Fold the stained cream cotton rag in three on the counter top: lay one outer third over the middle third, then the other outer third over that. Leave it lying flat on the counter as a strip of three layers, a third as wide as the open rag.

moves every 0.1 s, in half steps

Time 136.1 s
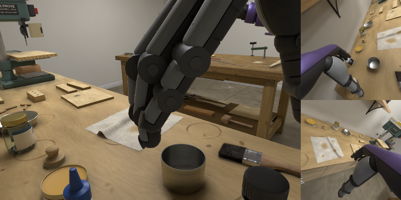C520 R532535464500600500400500501168t526482716i537682718m507683719r478684713l451681680e575473584 L525528310500600500600500499168t526518716i537318718m507317719r478316713l451319680e634531252

R502498501t500501500i500499500m500499500r500499500l500499500 L504498502t500499500i500501500m500501500r500501500l500501500
R492500498500496500500t500509501i500491501m500491500r500491500l500494504 L504498524t500491501i500509501m500509500r500509500l500506504e479490508
R478502494500492500500t500512501i500486501m500488500r500488500l500492504 L506500558500496500500t500488501i500514501m500512500r500512500l500508504e476464500
R468502494500488500500t500515501i500487500m500488500r500488500 L507502583500494500500t500485501i500513500m500512500r500512500e456470513
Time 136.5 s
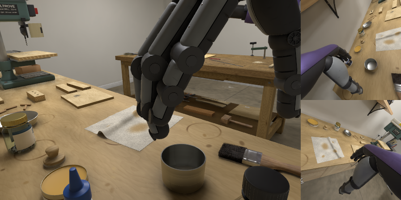C520 R529536463500600501400500497153t526492717i537669720m507673719r478673713l451674684e575474585 L526529318501600499600499501152t526508717i537330720m507327719r478327713l451326684e633526251

R463504494500486500500t500513500i500489500m500488500r500488500 L507502594500496500500t500487500i500511500m500512500r500512500e442482525
R460504492498484499500t500513500i500488500m500488500r500488500l500499501 L506504600502496501500t500487500i500512500m500512500r500512500e433484535
R459504489497484501500t500512500i500488500m500488500r500488500l500498501 L507504603504496502500t500488500i500512500m500512500r500512500l500501501e436472532
R458504491496484503500t500513500i500488500m500488500r500488500l500496502 L507506607504496500500t500487500i500512500m500512500r500512500e435468534
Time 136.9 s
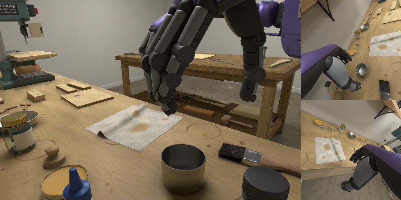C520 R519538461503600502401503484120t526509718i537654719m507657719r478658713l451671685e575476585 L527531341501600498600499506120t526491718i537346719m507343719r478342713l451328685e621519256

R458506491496482503500t500512500i500488500m500488500r500488500l501494503 L509508608504496500500t500489500i500512500m500512500r500512500l501504502e432468541
R455508492498482504500t500510500i500488500m500488500r500488500 L507510607504496500500t500490500i500512500m500512500r500512500l501508504e434460542
R455510492498480504500t500509500i500495500m500488500r500489500l500492503 L507512607505496498500t500491500i500505500m500512500r500512500l501509504e436450543
R458510491496480503500t500502500i500495500m500495500r500495500l500489504 L508510605505494498500t500498500i500505500m500505500r500505500l500508503e437444545
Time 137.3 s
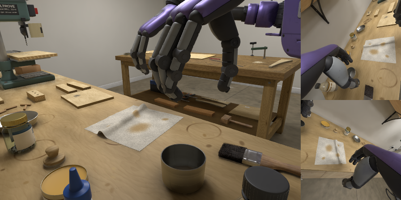C520 R509540459504600504405505468093t526522718i537642719m507642719r478642713l452659690e575479585 L528534364503600499599497512093t526478718i537358719m507358719r478358713l452337689e606508264

R458510491496480505500t500502500m500496500r500496500l500488502 L508512605504494500500t500498500m500504500r500504500l500509503e434454555
R458512491496480505500t500502500l499489500 L508516601504494500500t500498500l500515502e438458557
R462516491496480503500t500507500i500497500m500497500l499491499 L508520596505494498500l500515501e444450558
R464516492496478503500t500502500i500499500m500499500l499501499 L507518589505494498500t500498500i500502500m500501500e449458558
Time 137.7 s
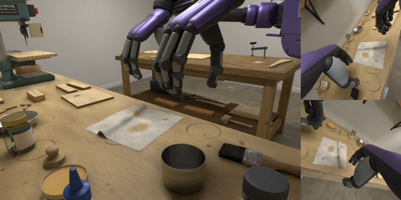C520 R500544457505600504412506452086t527526718i537638719m507639719r478640713l452645691e574483584 L529538386504600499598497519089t527476718i537361719m507361719r478360713l452355691e592495277

R466514493496478505500t500506500i500496500m500498500l500498500 L506518585504494500500t500492500i500505500m500503500e453460557
R469518494498478504500t500498500i500501500m500501500 L508522577503494499500t500498500i500502500m500501500e458456560
R472518493498480504500m500501500 L504522571503494499500t500501500i500498500m500499500e463468555
R475516493496480503500m500501500 L506522562504494500500e469472552
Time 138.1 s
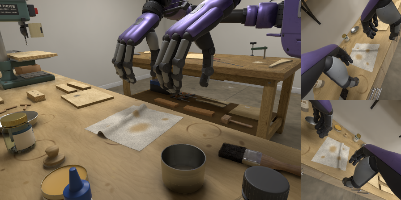C520 R493547456504600505421506439087t526526718i537638719m507639719r478640713l452644691e573486581 L529542401504600500597496524085t527473718i537363719m507362719r478360713l452356691e582484290

R481526493499480502500 L508530554504492497500m500499500e470492550
R480522495498480504500 L501524549503492499500e472504544
R486522496497480501500 L506528543503494499500e476510542
R488520497499480502500 L505526536503494499500e483494532
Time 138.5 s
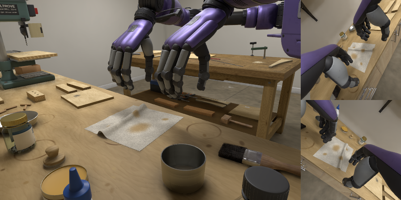C520 R488553455505600506435507425088t526525718i537639719m507639719r478640713l452643691e572491579 L530550413506600501595494531088t526475718i537361719m507361719r478360713l452356691e576481301

R490520498499482502500 L506526529503494499500e486494529
R493520497499484502500 L502526523502494501500e486512524
R495518497499484502500 L502526519502494501500e486524524
R498520499500484500500 L503528512501494498500e488528521
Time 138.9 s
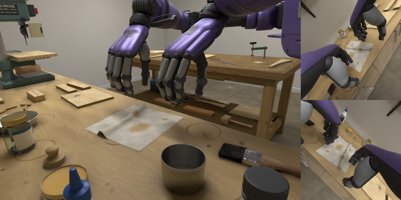C520 R486557454504600506445508417088t526525718i537639719m507639719r478640713l452643691e571496576 L530556417507600502593493535088t526475718i537361719m507361719r478360713l452356691e573480308

R498518499500486500500 L502522510503494499500e491522518
R501516498500488500500 L506522507
R501514498499490502500 L505522504500496500500
R503512499500492500500 L504516502500496500500
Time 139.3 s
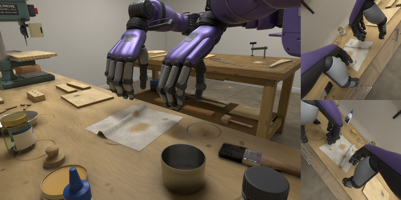C520 R486562454504600507455508411088t526525718i537639719m507639719r478640713l452643691e570498574 L530562419507600503592492540088t526475718i537361719m507361719r478360713l452356691e572483310

hold
hold
hold
hold
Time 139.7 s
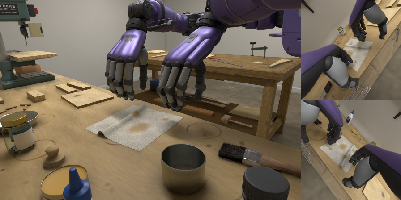C520 R485562454504600507456508411088t526525718i537639719m507639719r478640713l452643691e570498574 L530562419507600503591492540088t526475718i537361719m507361719r478360713l452356691e572484310

hold
hold
R504496500 L504498500
hold
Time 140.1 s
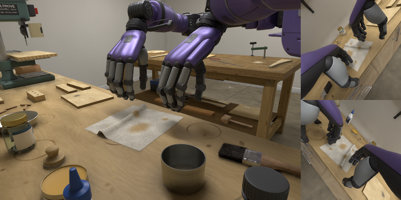C520 R486562454504600507456508411088t526525718i537639719m507639719r478640713l452643691e570498574 L530562419507600503591492540088t526475718i537361719m507361719r478360713l452356691e572484310

R504498502
hold
L504498502
R503502499t500501500r500497500l500497500 L502502501r500503500l500503500
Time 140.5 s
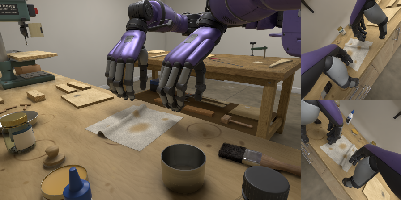C520 R486562454504600507456508411088t526525718i537639719m507639719r478640713l452643691e570499574 L530562419507600503591492540088t526475718i537361719m507361719r478360713l452356691e572484310

R500522496t500506500i500497500m500498500 L497524501t500494500i500503500m500502500
R498542495t500504500i500496500m500496500r500496500l500497500 L493544501t500496500i500504500m500504500r500504500l500504500
R498548495t500501500i500499500m500499500r500497500l500497500 L493548501t500496500i500505500m500505500r500503500l500503500
R498538495t500509499i500495499m500497499r500495500l500495500 L494536499t500492499i500505499r500505500l500505500
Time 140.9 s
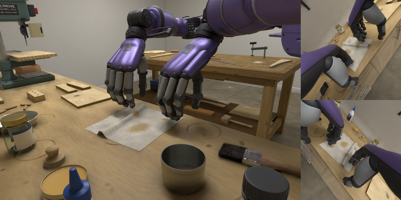C520 R485571453505600507456508411082t527529718i537636719m507637719r478635713l452639691e570503573 L528571419508600503591491540079t527470718i536366719m507365719r478365713l452361691e572488311

R500524496t500503500i500496500m500496500 L498524499t500497500i500504500m500504500
R502516496t500508499i500495500m500497500 L501516498t500492499i500505499r500502500l500502500e499514502
R504512497t501520497i500489499m500493499 L501510498t501482497i500511499m500506499r500505500l500505500
Rt500503500i500499500m500499500r500497500l500497500 Lt500497500i500501500m500501500r500505500l500505500
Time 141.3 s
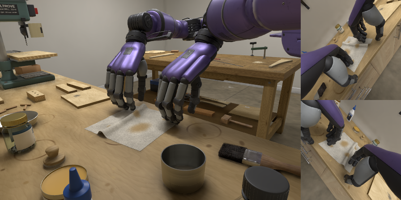C520 R484574452504600506456507411057t527546716i536626719m507630718r478632713l452636691e570505572 L527574419506600503591493540056t527455716i536375718m507371718r478370713l452367691e572490310

R504508502502500501500t499492502i500503501m500500501r499500500l500501500 Lt499508501i500496501r500499500l500499500
Rt499486502i500507501r500501500l500501500 Lt499513502i500492502m500497501
Ri500507501 Li501492502
Ri501506501 Li501492501
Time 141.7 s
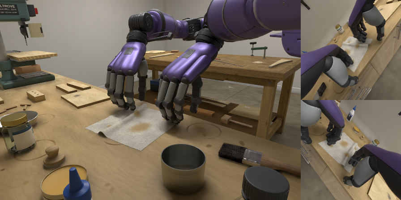C520 R484574452503600506456507411071t526533718i536629719m507631719r478632713l452636691e571506573 L528574419506600503592494540070t526467718i536372719m507369719r478368713l452365691e572490310

R504508502t500502500i500502501r500496500l500496500 L504508502t500499500i500497501r500503500l500503500
R514508509503504499500t500506499i500499500m500499500r500493500l500493500 L509508504500502496500t500495499i500501500m500500501r500507500l500507500
R525508516503506499500t501512498i500495499m500498499r500494500e502504505 L517508506500506496500t501489499i500505500m500502500
R534510522503508499500t501521496i500489498m500494498e505504513 L526510510501508498500t501479497i500511498m500505499
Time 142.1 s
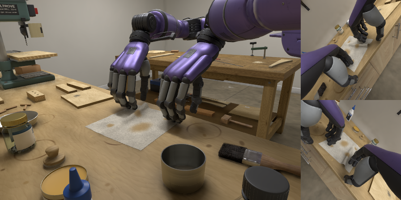C520 R487574454502600506453506412065t526539717i536629719m507630719r478626713l452630691e572505576 L529574419506600502592494538065t527462717i537372719m507369719r478374713l452371691e572490310

R538508527502508496500t501520496i500489498m500494499e509508519 L532510513501510498500t501479496i500512498m500506498
R540506528501508498500t502524494i500486498m500492499r500498500l500498500 L532510513500510500500t502474493i500516497m500509498r500503500l500503500
R539506530500508500500t501516497i500489499m500493500r500496500l500496500 L531508514498510504500t501485497i500511499m500507500r500505500l500505500
R539506530496508500500t501510498i500491499m500493500r500494500l500494500 L533506515498510504500t498518505i500494502m500501502r500502500l500502500
